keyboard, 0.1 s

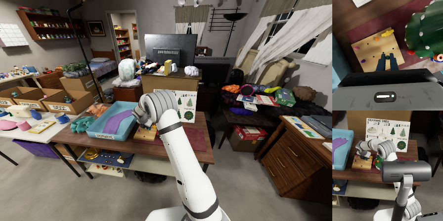R -139 622 646, 16 94 30, 89 -1 -46, 12. Camera 715, 0 57 82, 100 0 0

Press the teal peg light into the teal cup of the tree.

> d9 r8 s13 q4 x12
